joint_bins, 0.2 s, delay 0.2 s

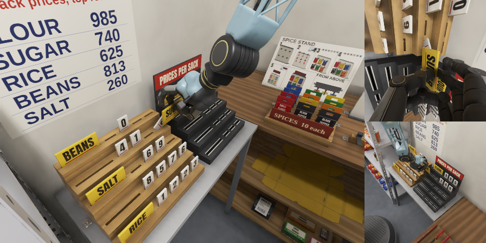R joints 51 44 25 125 15 -24 -38, 671 -308 998, 58 -21 -78, 76 -19 62, 0, tips 0 8 165, 30 50 178, 0 29 180, -30 -25 119. Torso joints 659. Camera 456 196 1364, 29 -74 -61, -93 -37 1

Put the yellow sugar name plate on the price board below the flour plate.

138 132 129 121 119 134 127 0 128 128 128 128 128 128 128 128 128 128 128 128 127
